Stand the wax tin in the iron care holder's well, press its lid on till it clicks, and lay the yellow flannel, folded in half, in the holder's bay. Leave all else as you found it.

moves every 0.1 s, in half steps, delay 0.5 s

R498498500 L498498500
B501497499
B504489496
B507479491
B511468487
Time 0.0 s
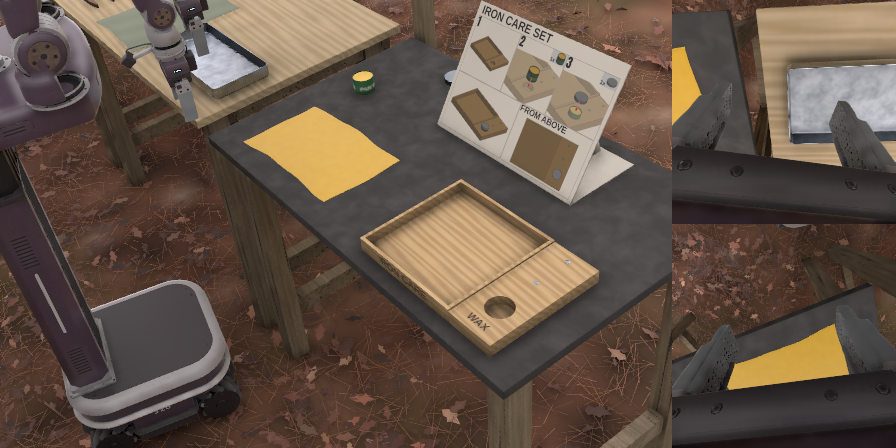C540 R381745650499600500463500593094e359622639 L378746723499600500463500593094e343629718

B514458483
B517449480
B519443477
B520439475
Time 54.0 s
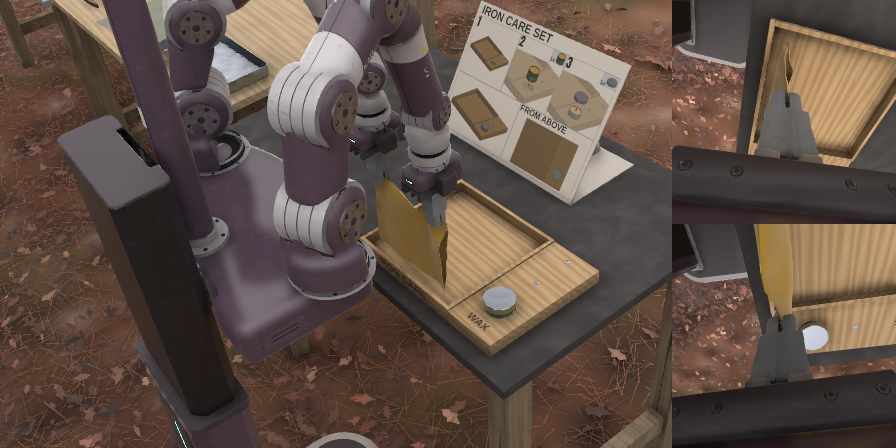C540 R510750535500600500579500562002e495630514 L486749569499600500578501562003e463629564

R548552534 L548552534
R548554534 L549552533
R548554534 L549552533
R548552534 L548552534502500498500
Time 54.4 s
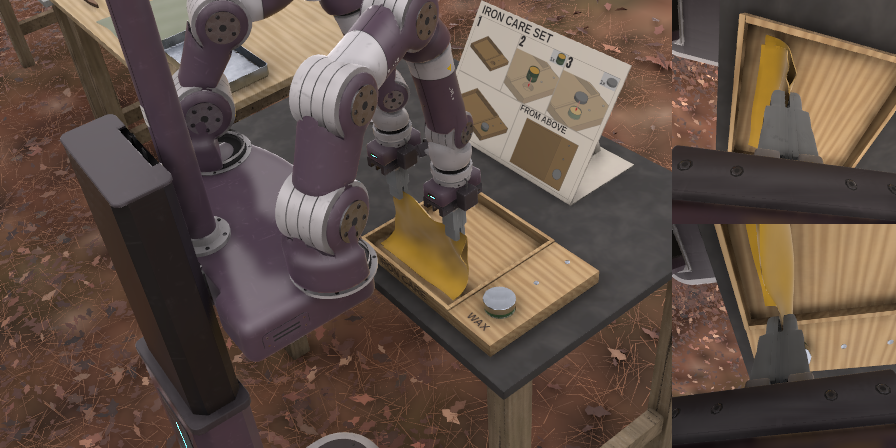C540 R520764543499600499578501562002e504642522 L497764576499600500578501562003e473641569

R548552534 L548552536
R548552534 L548550534
R543546530 L541546530
R534538523 L533536525
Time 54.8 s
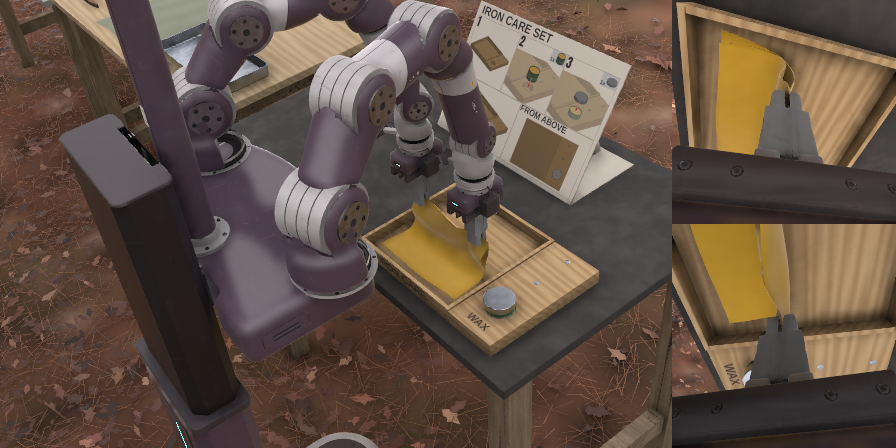C540 R529774549499600499578501562002e512655527 L506774582499600499578501562003e480654574

R517520512 L519520514
R504506504
hold
hold
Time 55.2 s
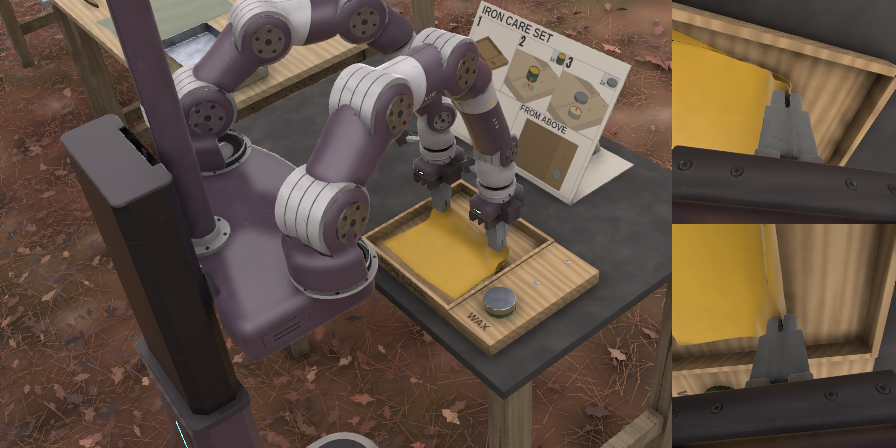C540 R541787557499600499578501562002e517669531 L517786590499600500578501562003e485668579

hold
hold
L500500500
R500500498 L500500500
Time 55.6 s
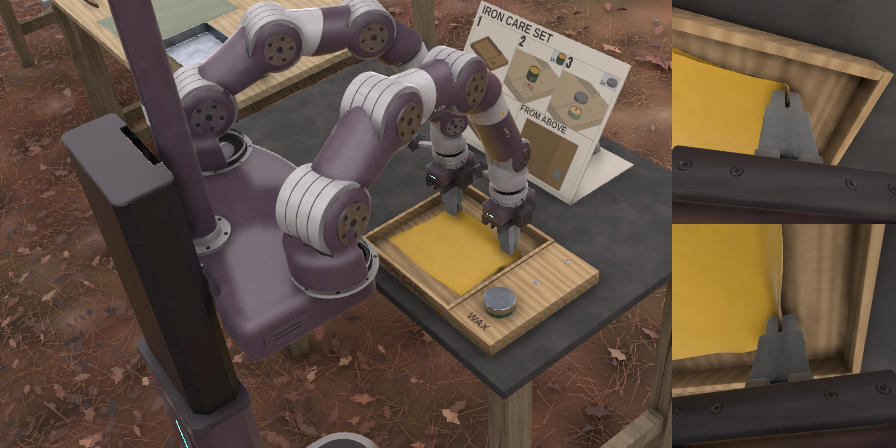C540 R543790559500600500578500562002e518673531 L519789592500600500578500562003e486671579

hold
hold
hold
hold
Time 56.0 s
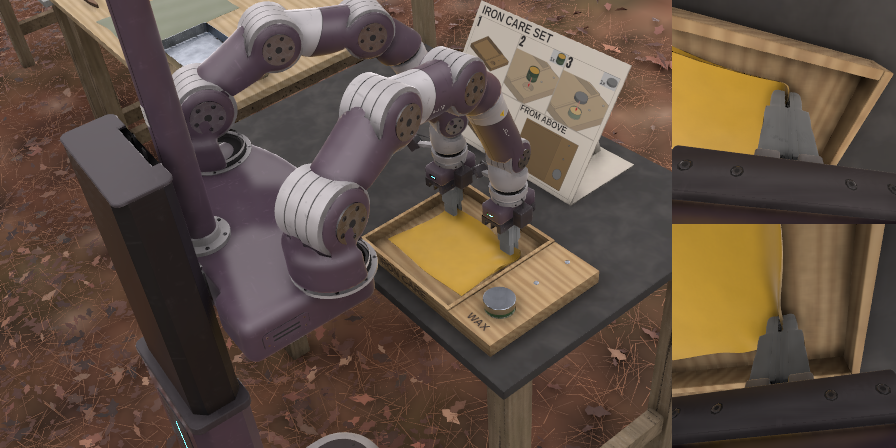C540 R543790559500600500578500562002e518673531 L519789592500600500578500562003e486671579

hold
R498500500502500500526 L500498500500500500526
hold
hold
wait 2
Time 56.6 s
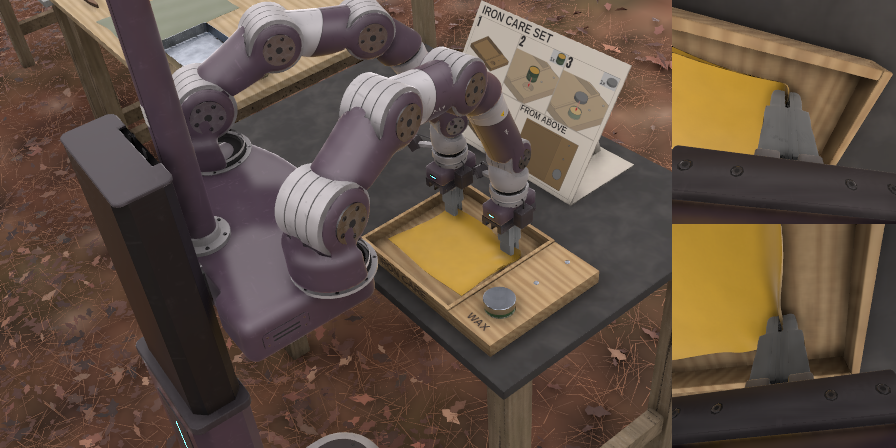C540 R543790559500600500578500562002e518673531 L520789592500600500578500562003e486672580

hold
hold
hold
hold
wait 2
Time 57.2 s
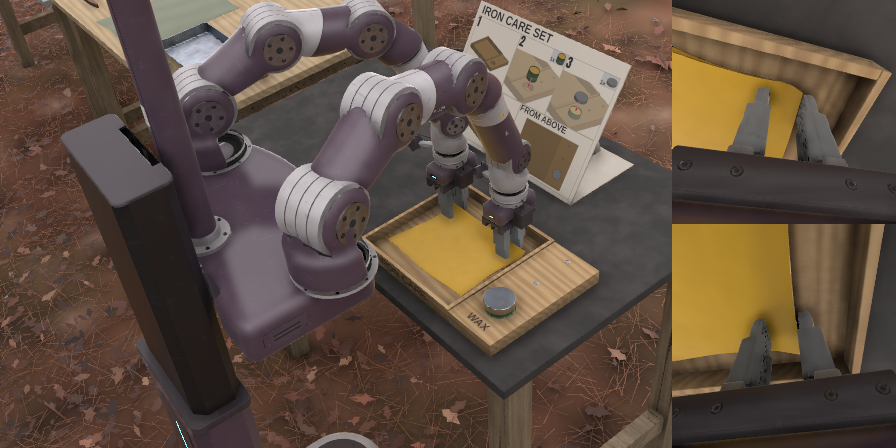C540 R543790559500600501578500562028e518673531 L520789593500600500578500562029e486672580

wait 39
R500484498 L498484500
R502458500 L500460500
R502436500 L502436500
R498426498 L498426498
R487422491498500500526 L487422491500500500526
R472420481 L474420482
R461422474500500500540 L461420474500500500534
R455424468500500500526 L455422468
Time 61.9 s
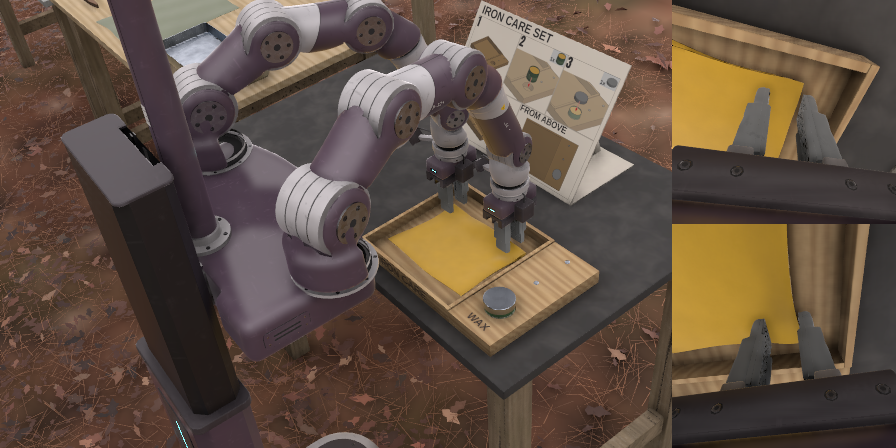C540 R544781559500600501578499562028e518667530 L520780593500600500578500562029e485665579

R455432468498500500521 L455432470500500502514
R463446475 L463448475
R476468484498500502500 L476468484
R491486493 L491486493
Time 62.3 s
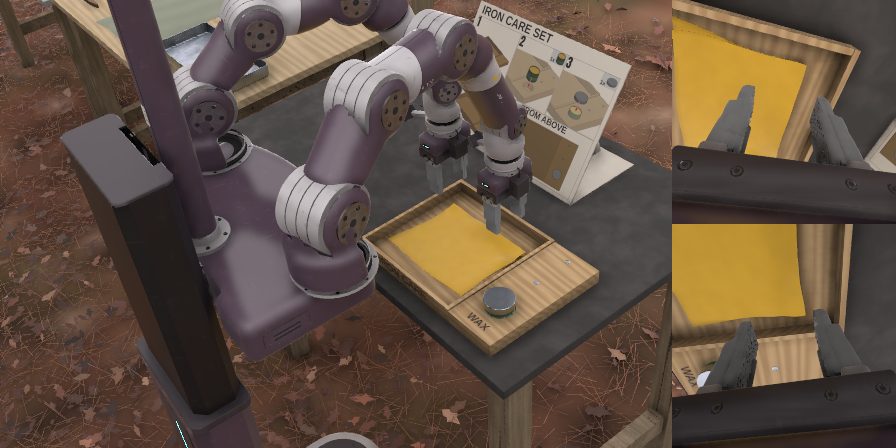C540 R538764555501600501578499562081e513651526 L514764589501600501578499562080e479649576

R498496498 L498496498
hold
hold
hold
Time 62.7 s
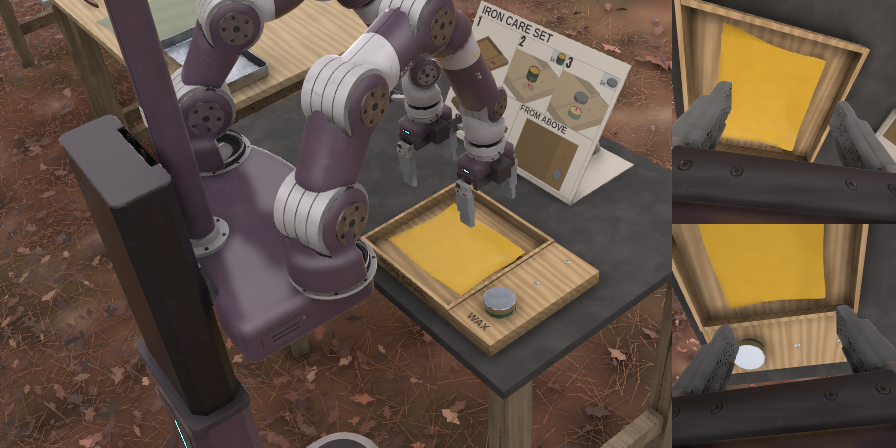C540 R532755550501600501578499562094e506639521 L508754584501600501578499562094e472638572

hold
R496496498 L496496498
hold
L498498498
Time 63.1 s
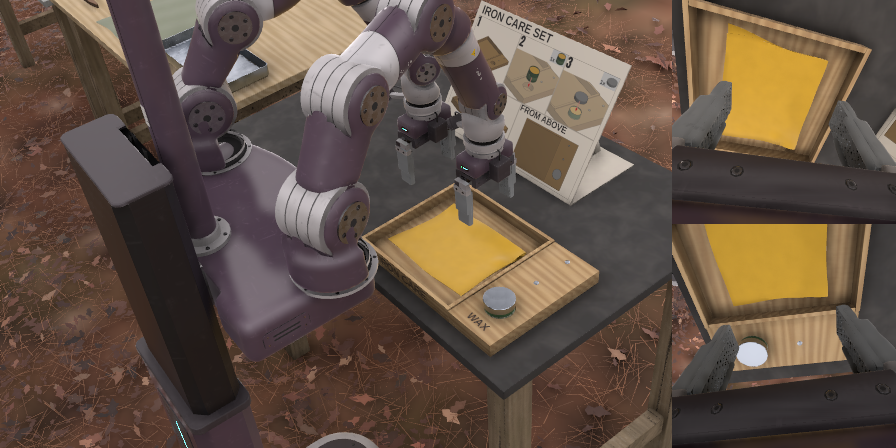C540 R532754551500600500578500562094e506639521 L508754584500600500578500562094e472638572

hold
hold
L498498498
hold
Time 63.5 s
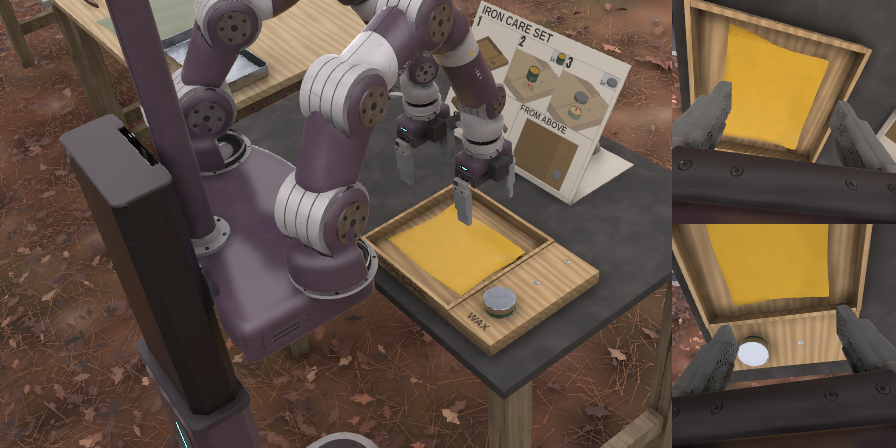C540 R532754550500600500578500562094e506639520 L508754584500600500578500562094e472638572

hold
hold
hold
hold
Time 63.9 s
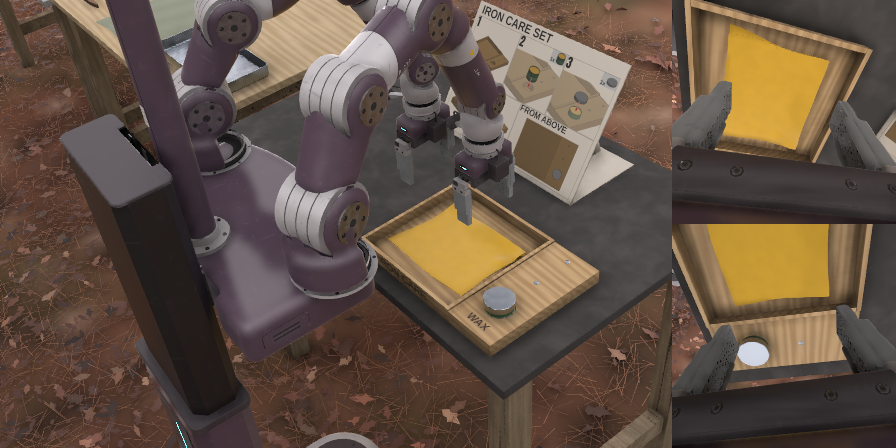C540 R532754550500600500578500562094e506639520 L508754584500600500578500562094e472638572

hold
hold
hold
hold
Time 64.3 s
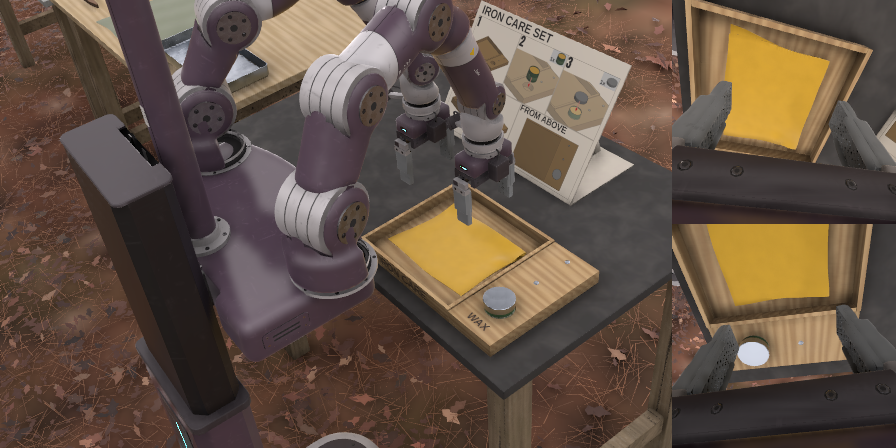C540 R532754550500600500578500562094e506639520 L508754584500600500578500562094e472638572

done
